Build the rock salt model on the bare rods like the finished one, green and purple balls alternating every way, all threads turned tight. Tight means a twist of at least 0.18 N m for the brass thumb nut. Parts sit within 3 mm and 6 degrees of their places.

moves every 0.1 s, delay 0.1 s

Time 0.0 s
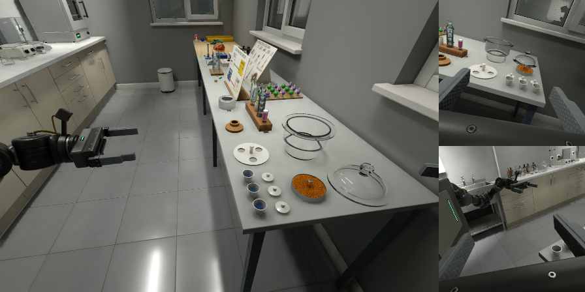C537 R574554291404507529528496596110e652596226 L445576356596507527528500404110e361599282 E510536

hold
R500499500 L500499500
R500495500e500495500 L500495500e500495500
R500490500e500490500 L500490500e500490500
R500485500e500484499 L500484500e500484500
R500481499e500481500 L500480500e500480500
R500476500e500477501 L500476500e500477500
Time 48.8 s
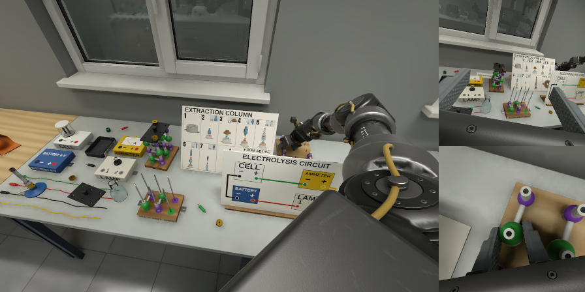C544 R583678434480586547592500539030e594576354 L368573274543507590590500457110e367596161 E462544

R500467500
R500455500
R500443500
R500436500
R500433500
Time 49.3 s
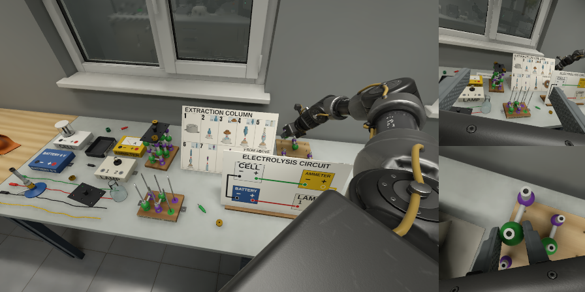C544 R583655435480586548592499539030e606561349 L368573274543507590590500457110e367596161 E462544

R500433500
R500433500
R498434499501499501500
R491435494503498504500
R481439488506496508500
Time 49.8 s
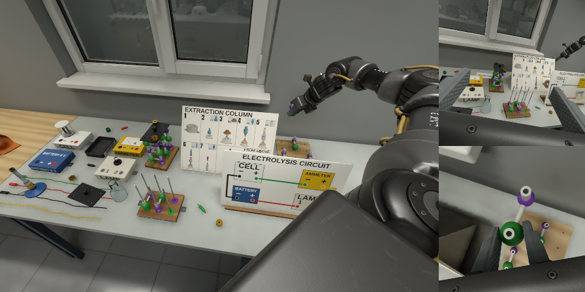C544 R582625434479585548592500540030e613555343 L368573274543507590590500457110e367596161 E462544

R470446480509495511500
R461455475511495512500
R452468471510496511500e517511478
R446480469508497509500e509510486
R442491469506499506500e502505496
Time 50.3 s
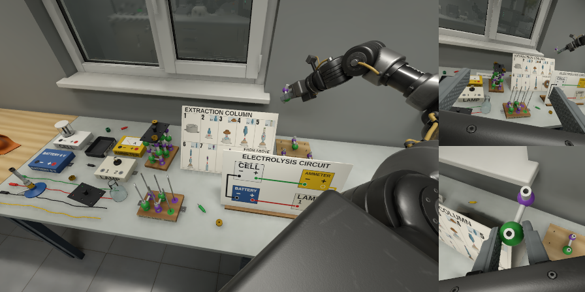C544 R561601421461570560588509547030e624558331 L368572274543507590590500457110e367596161 E462544

R440498470505500504500e496498505
R439504470503500503500
R440507470502499503500
R441508470
R441509470501500501500
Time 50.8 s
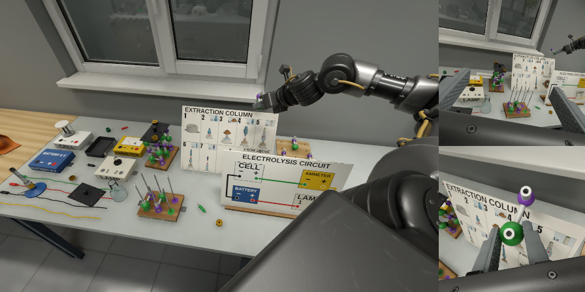C544 R534603408457565563587510548030e621556335 L368573274543507590590500457110e367596161 E462544

R441509470501499500500
R441510470e451479540
R442511469499498499500
R443511468499498499500
R445514465498498499500
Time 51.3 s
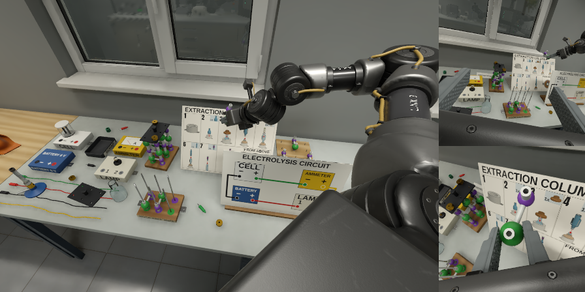C544 R504608392456565563586510550030e599547353 L368573274543507590590500457110e367596161 E462544

R446515463498498499500
R449516462497499498500e405477522
R451518460496500497500
R453519458495502495500
R454521456493503492500e386482487
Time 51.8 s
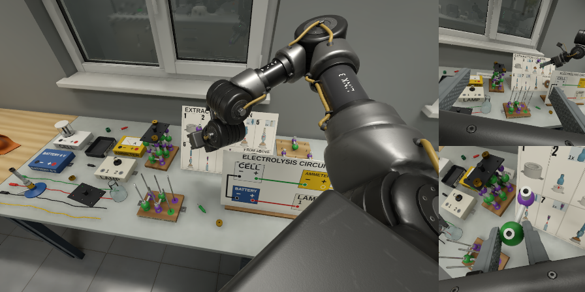C544 R476617371458570558586509551030e544536366 L368573274543507590590500457110e367596161 E462544

R455523455491505490500e391479473
R458524456490507489500e407487467
R462524456490507490500e424499467
R468523459491506491500e440504469
R478519471494503494500e457500473
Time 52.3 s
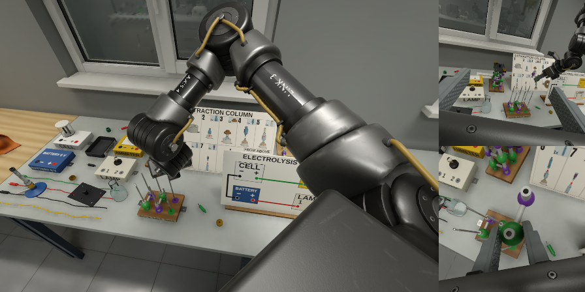C544 R456629350477584550591501541030e500532351 L368573274543507590590500457110e367596161 E462544

R488515483
R496509493499500500500
hold
hold
hold
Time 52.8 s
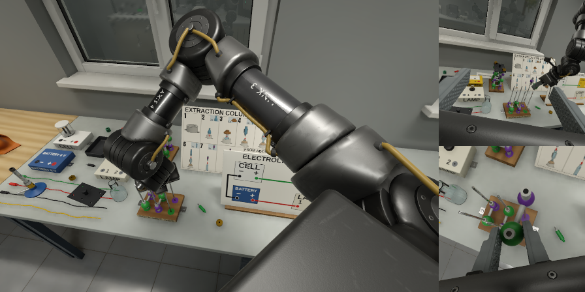C544 R453633345480586548592500540030e493533347 L368573274543507590590500457110e367596161 E462544

hold
R499504499
R500509500500499501500
R500512500
R500513501
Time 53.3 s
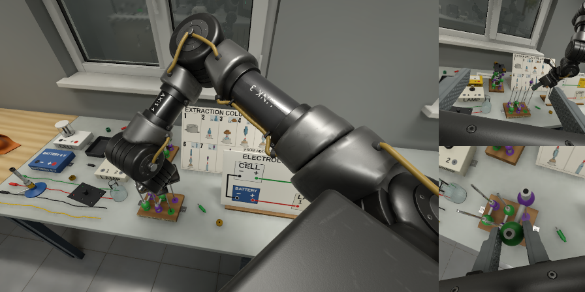C544 R453636345479585547592500540030e493534348 L368573274543507590590500457110e367596161 E462544

R500520500
R500528500
R501537500
R500542500500500501500
R500545500e503548505
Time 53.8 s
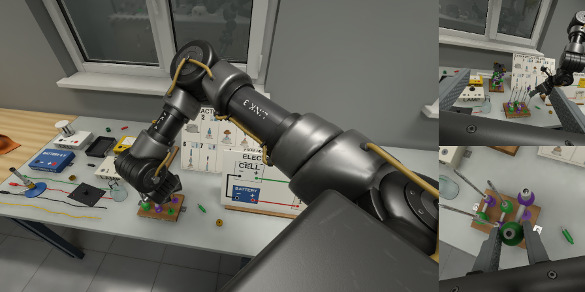C544 R453649345479586547591500540030e492545348 L368573274543507590590500457110e367596161 E462544

R500546500e509553507
R501546500e511552504
R501544500e512549501
R500535499e513541501
R500524500500500500511e509527500
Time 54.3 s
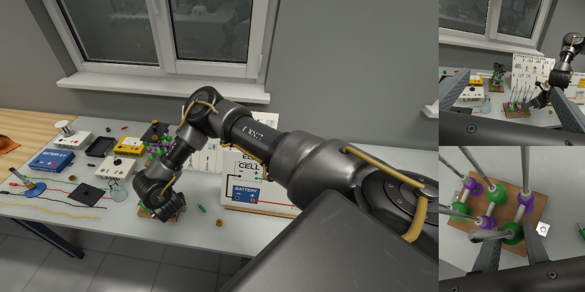C544 R453672345479585547592501540030e495570350 L368573274543507590590500457110e367596161 E462544

R500513500
hold
hold
hold
hold
R500486500
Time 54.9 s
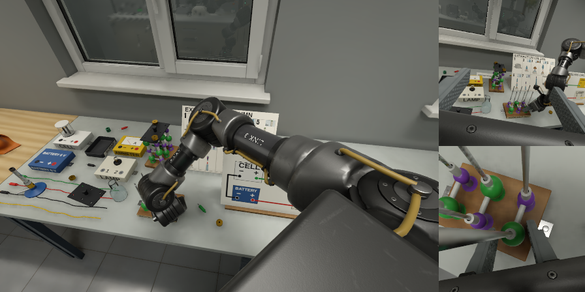C544 R453677345479585547591501540041e497577350 L368573274543507590590500457110e367596161 E462544

R500471500
R500452500
R500441499e493448504
R500433500e489430498
R501431501500501500496e490423493
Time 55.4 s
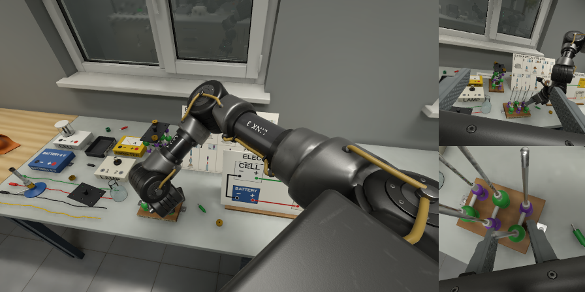C544 R452657345478585547591501541041e495557351 L368573274543507590590500457110e367596161 E462544

R505432503500505501500e497421490
R511434507499511503500e507426490
R523440515499521505500e513431488
R535447522499530507500e521440491
R543457528497534509500e534455501
